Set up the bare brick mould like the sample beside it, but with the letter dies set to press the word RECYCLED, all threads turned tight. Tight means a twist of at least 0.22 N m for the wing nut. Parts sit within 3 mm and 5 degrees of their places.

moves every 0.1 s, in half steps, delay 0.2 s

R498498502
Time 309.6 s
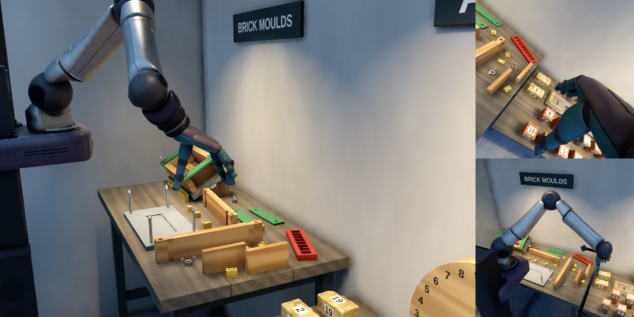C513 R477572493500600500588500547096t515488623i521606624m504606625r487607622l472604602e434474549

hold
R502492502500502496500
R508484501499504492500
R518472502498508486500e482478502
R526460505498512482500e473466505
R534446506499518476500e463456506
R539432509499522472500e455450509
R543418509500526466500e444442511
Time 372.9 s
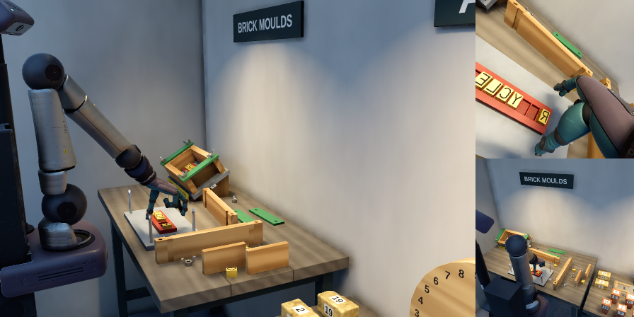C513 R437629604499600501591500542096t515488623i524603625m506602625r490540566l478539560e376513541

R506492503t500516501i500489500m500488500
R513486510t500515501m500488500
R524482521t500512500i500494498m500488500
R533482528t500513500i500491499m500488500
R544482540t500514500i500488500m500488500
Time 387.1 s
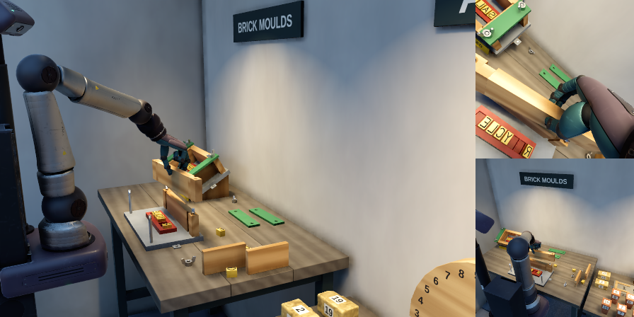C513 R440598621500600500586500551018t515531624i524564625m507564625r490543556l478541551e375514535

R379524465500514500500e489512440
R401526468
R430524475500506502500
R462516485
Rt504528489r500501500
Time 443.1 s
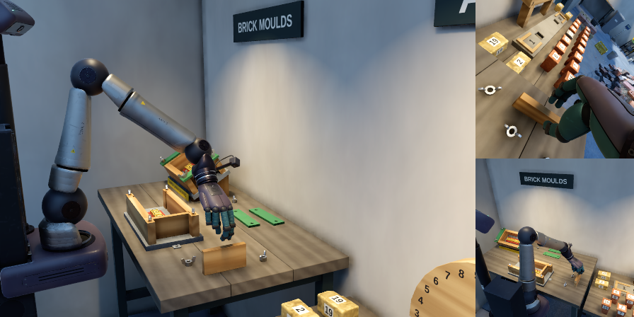C513 R486622542499600501545501411031t515524624i524570625m506570625r490540566l478539559e399517558

R500504496500502500500
hold
hold
hold
R498512500t500502500i500499500m500499500
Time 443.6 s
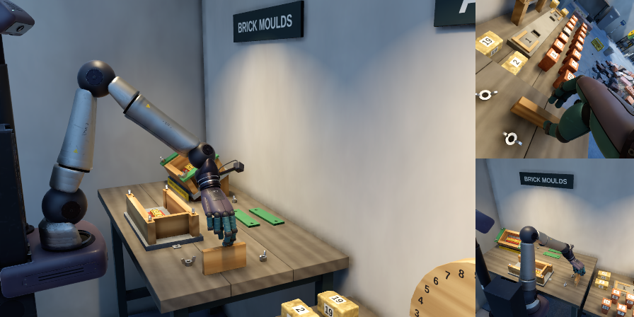C513 R487624540500600500542500409031t515524624i524570625m506570625r490540566l478539559e403518561

R496526500t500507499i500497499m500497499r500500498l501500499
R496538500t500502500i500499500m500499500r500501500l501500500
R498540498t500505499i500497499m500498499r500500499l500500499
R498530498t500507501i500491501m500491501r500500501l500500501
R498518498t500500501i500501500m500500501
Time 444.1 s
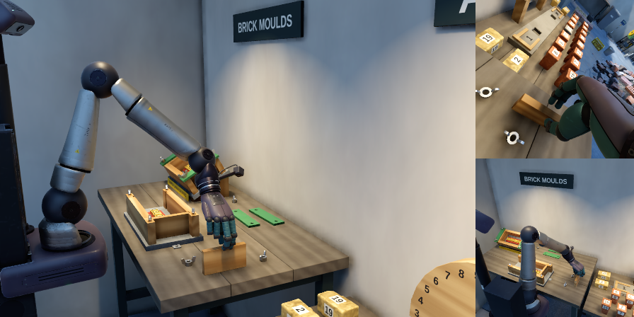C513 R487629540500600500542500409025t515528624i524568625m506568625r490540565l479539559e405519562

Rt500504499i499498499m500498499r500500499l500500499
Rt500502500i500496500m500497500r500500501l500499500
Rt500504499i500495500m500496499r499500500l500500499
Rt501507498i500495499m500495499r500501498l500501498
Rt501509497r500500497l501501497
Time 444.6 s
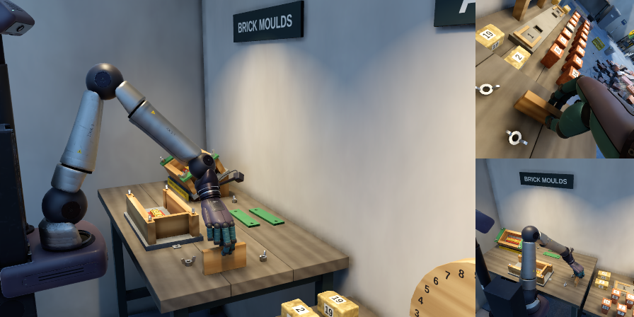C513 R487632540500600500542500409014t515533624i524562625m506562625r490540566l479539559e407520564

Ri499496499r500500497
Rm500496499r500500497l501501498
Rr500500497l500500498
Rr500500497l500500498
hold
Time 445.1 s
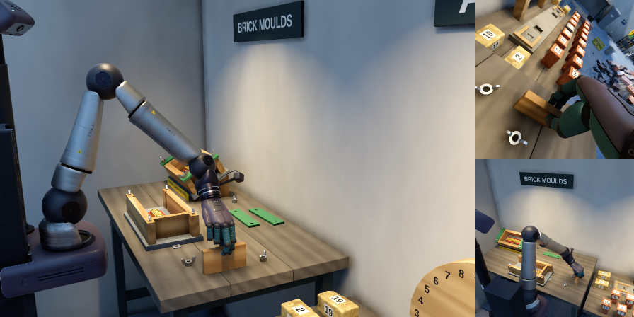C513 R487632540500600500542500409012t515534623i523561625m506561625r490540561l479540555e407520564

Rr500501497l500501498
R496500500
hold
Rt500507498r500501498l500501498
hold
hold
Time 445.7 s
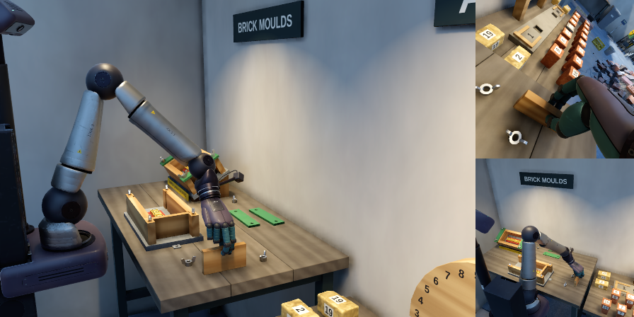C513 R486632540500600500542500409012t515534623i523561625m506561625r490541557l478541552e407520564

R493472505r499501499
R486444516
R468418546
R448408576
R433412603
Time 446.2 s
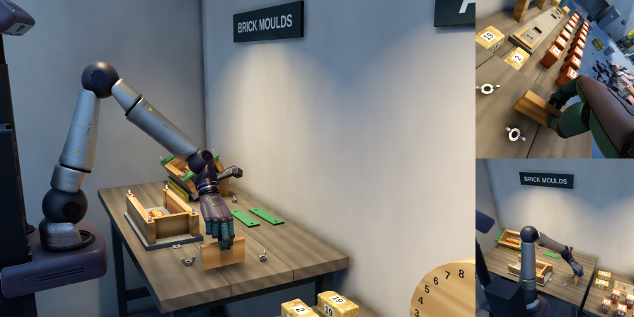C513 R485627542500600500542500409012t515534623i523561625m506561625r490542555l478542551e404519563

R423420616
R416430625
R414436628
R411444632
R411448632
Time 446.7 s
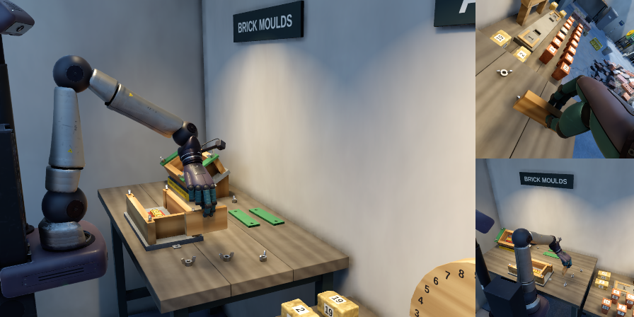C513 R472611563500600500542500409012t515534623i523561625m506561625r490542555l478542551e389514555

R409456634
R409458636
R409464638
R409468638
R409474638
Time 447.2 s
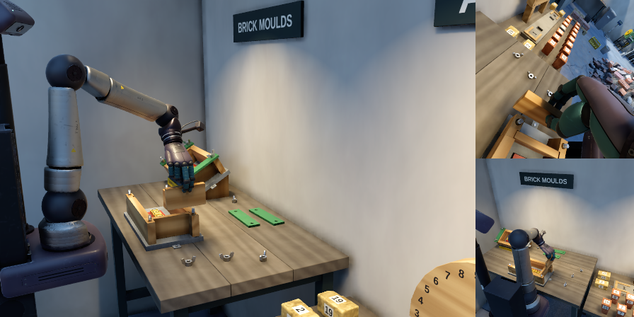C513 R454601590501600500542499409012t515534623i523561625m506561625r490542555l478542551e385514554

R409478638
R409484638
R409490638
R409500638
R409510636
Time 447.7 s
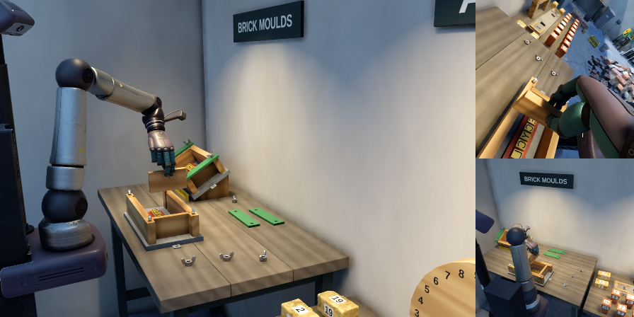C513 R436596619500600499542499409012t515534623i523561625m506561625r490542555l478542551e387516565

R412530630
R419548617
R439562587
R461564556
R481548526
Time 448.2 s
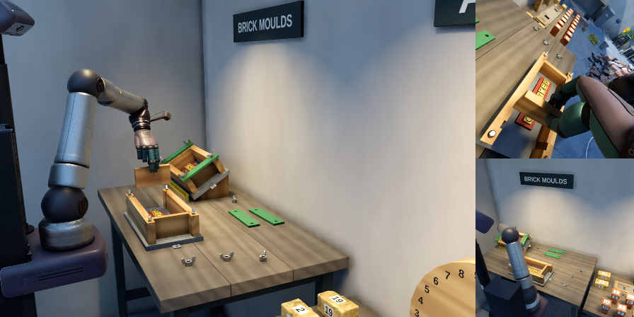C513 R419601646500600499542499409012t515534623i523561625m506561625r490542555l478542551e387524585

hold
hold
hold
hold
hold
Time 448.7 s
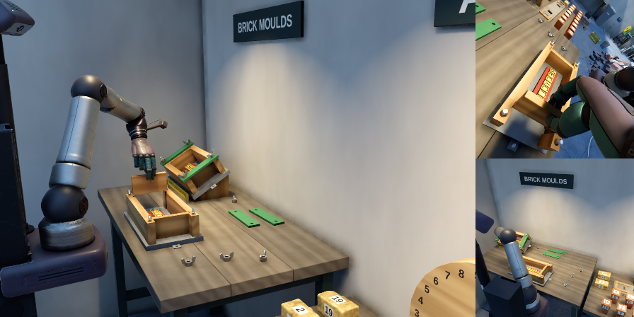C513 R415609651500600500542500409012t515534623i523561625m506561625r490542555l478542551e386529593

hold
hold
R500496496
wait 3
R498500498496498500500
R498504500494498497500
R498508500
R498512500
R498512498
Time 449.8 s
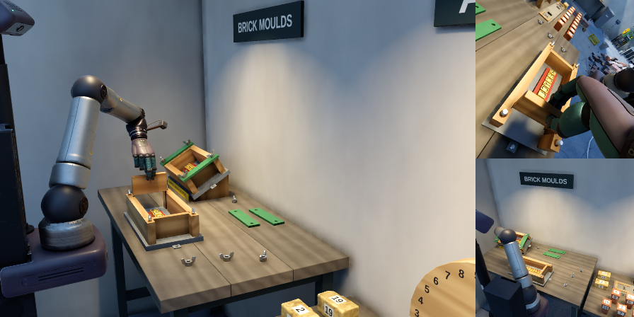C513 R415609651501600498543498410012t515534623i523561625m506561625r490542555l478542551e386529593

R498514498t501506499m499495498r500501500
hold
Rt501508499m500495498
hold
Rt500509498i500495499
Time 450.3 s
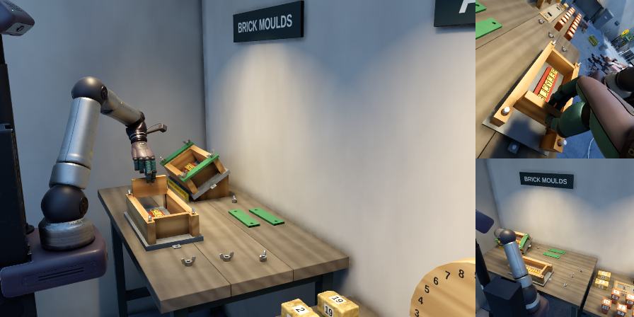C513 R415612651501600497543497410012t515533624i523561625m506561625r490543556l478542551e386530595

hold
R500498496
R500510496
R500528496
R498548498
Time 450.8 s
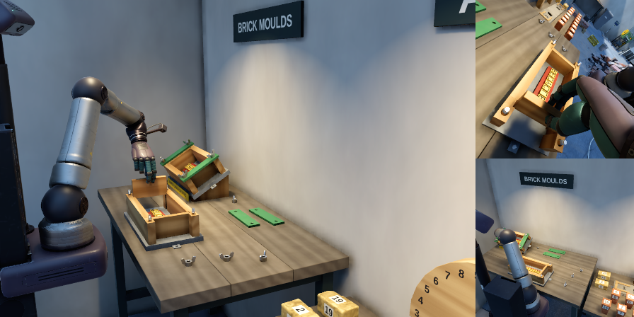C513 R415612651501600497543497410012t515534625i524561626m506561625r490543556l478542551e386530595

R498562498
R498564498
R500558496
R500546496t500505498i500498499m500498499
R500530498t501500500i500500501m500499500
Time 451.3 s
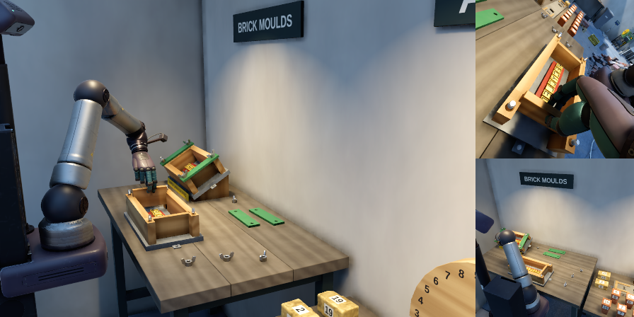C513 R415623651501600497543497410012t515534625i524561626m506561625r490543556l478542551e386533598

R498512498t500498500i500502500m500502500
R498500498t500496500i500504500m500504500
R498486498t500492500i500507499m500508500r500499502l500499501
R498470498t500494500m500505500r500496503l501497503
R500458498i500503500r500499505l500499504
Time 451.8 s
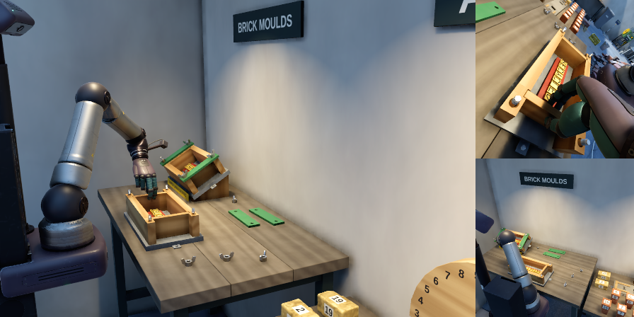C513 R415627651501600497543497410019t515530625i524564626m506564625r490543556l478542551e387534600

R500454496r500499504l500499503
R500462496r500501505l501499505
hold
R498488498t500501500r500500503l501500504
Rr500500502l500500502
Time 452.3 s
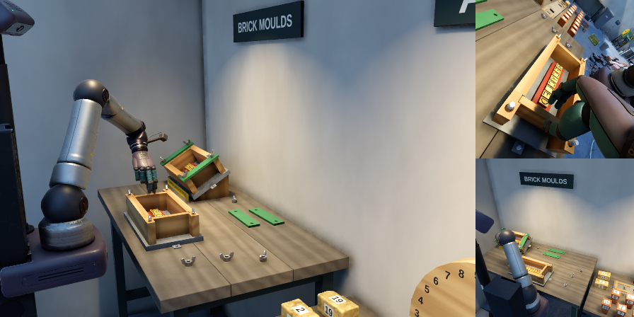C513 R415620651501600497543497410028t515525625i524568626m506568625r490541563l478539557e386532597

hold
Rr500499501
hold
Rt499496500i499505501m499496498
Rt499484502i497518502m499484486
Rt499472501i495527501m499476467
Rt501470498i493529497m500482457
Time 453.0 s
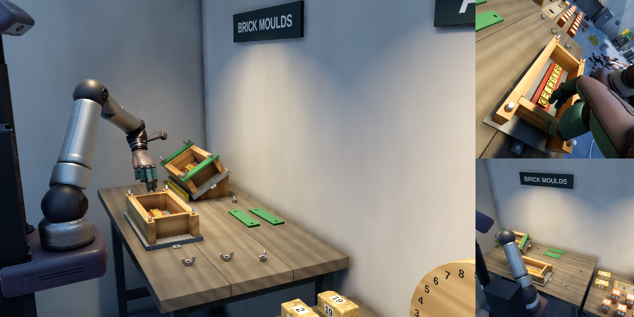C513 R415619651501600497543497410029t515524625i524572626m506565623r490540566l478539560e386532597

Rt501478496i494519496m501494468
Rm501499487
Rm501501495
hold
hold
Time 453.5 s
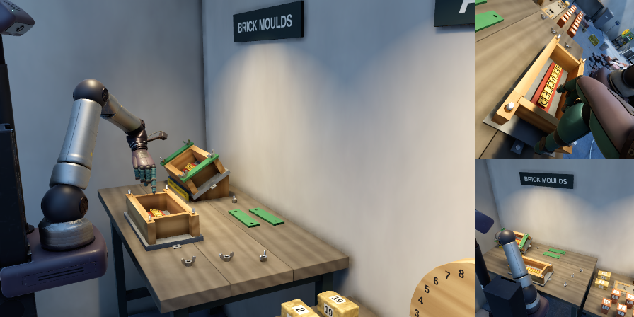C513 R415619651501600497543497410069t515489623i516604624m506543577r490540566l478539560e386532597

R519488494500490500500t500515502i500491501
R543480491500478500500t500517500i500488501e516488482
R580478488500458500500t500515496i500490500
R611484483502442500500t500510490i500495498
R633494480502428500500t500510485i499492488
R648502480502420500500t499505491i500489483
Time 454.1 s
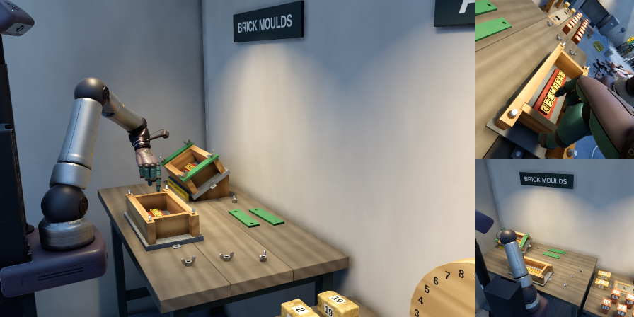C513 R421617650501600497552497415047t516505623i515591626m507544575r490540566l478539560e388530595

R654510479502418500500t499502496i500494490
R656516477500416500500t500505497i500499502m500500498r500500499l501500499
R656520477502416500500t501502497i501500498m499500500r500501500l501500500
R654526477502416500500t500501500i500498498r500501500
R654532477502416500500t500502501i501496497m500500498r500500498l500501498
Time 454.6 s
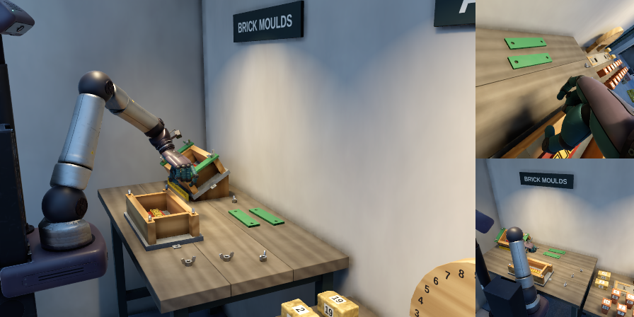C513 R450618647501600499588499452032t515515610i515580614m507544574r490540566l479539560e395525585

R652538478502418500500t500499500i500501499m501500500r500499500l500501500
R650546478502420498500t500501499i500500499
R646556480502422498500t500504498i500497499m500500498r500501498l500500498
R627568481502432498500i500495499r500500497
R605578483502446498500t500497500i500502498m500500501r500500501l500499501
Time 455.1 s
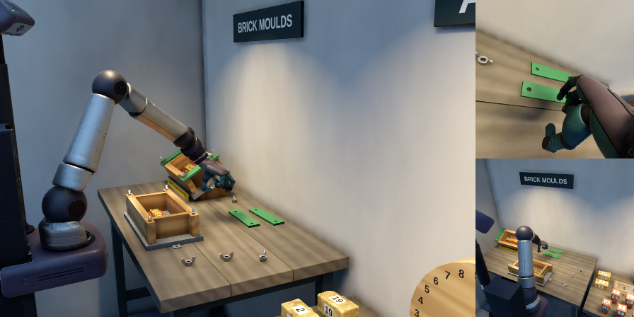C513 R480625643499600499600501508030t516516608i516579610m507544574r490540565l479540559e408526579

R566580488502466498500m500500503r500500502l500500502
R535572492504482500500r500500502l500500502
R510550497i500501500r500500501
R502526498502498500500
R500510498
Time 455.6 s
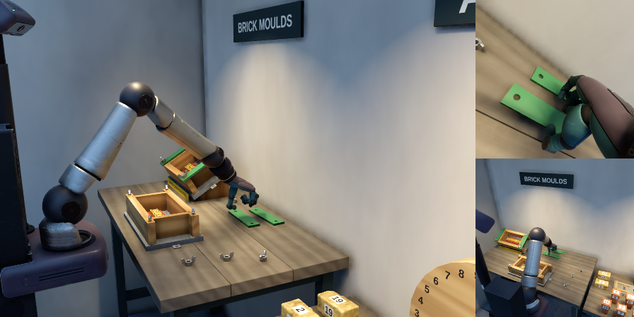C513 R500640640500600499591500541031t516515608i516579608m506544574r490540565l478539559e426534576

hold
hold
hold
R498508498
R498520498
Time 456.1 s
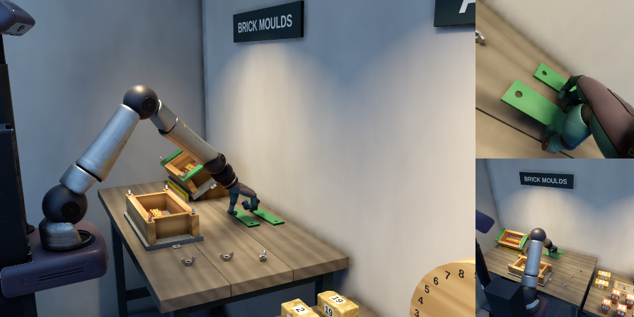C513 R500644640500600500591500542031t516515608i516579608m506544574r490540566l478539559e427536577

R496528498e506514515
R496530498t501504499i501494499e506514515
R498522498t501506500i500498500e504510513
R498514498t500507499i501494498m500500498r500500499l501500499e503508510
Rt500501499i501495500m500499500r500500501l501500500e503504506
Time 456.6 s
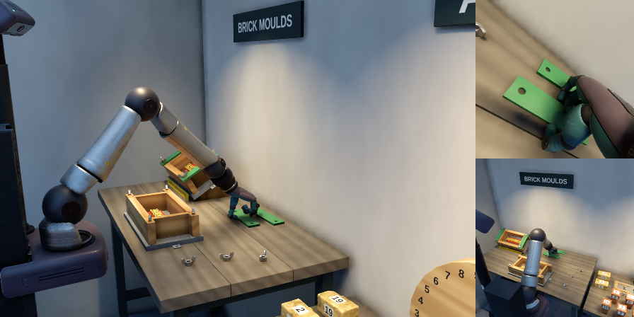C513 R500648640500600500591500542028t516517607i516576608m506544574r490540566l478539559e428537579

Rt500500499i500499500
Rt501506498i501494498m500500499r500500499l500500499
Rt501514497i502488496m500500497r500500497l500500497
R498502498t501518495i502484494m500500497
Rm500500497r500500497l501500497
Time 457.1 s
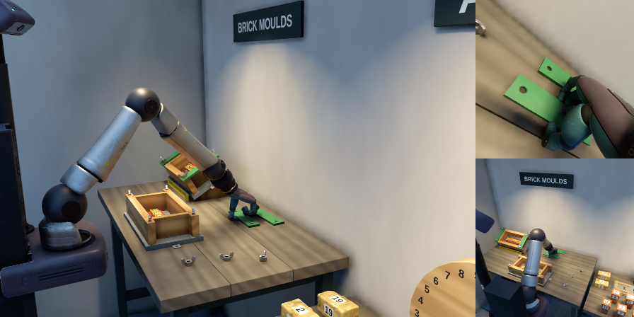C513 R500649640500600500591500542024t517519606i517574607m506543573r490540565l479539559e428538581

Ri503483494m500500497r500500497
Rm500500497r500500497l501501498
Rm500500497r500500497l500500498
hold
R498488498t501517495m500500497r500501497l500500498
